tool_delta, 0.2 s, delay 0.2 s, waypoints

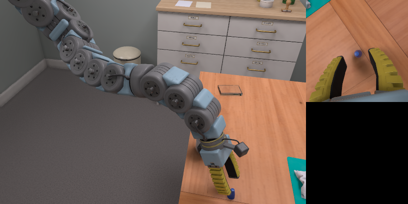R 211 606 476, 39 89 -25, -55 1 -84, 49. Base. Camera 1416, 0 58 82, 100 0 0

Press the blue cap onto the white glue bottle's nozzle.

R489500530500501498496 B500500500
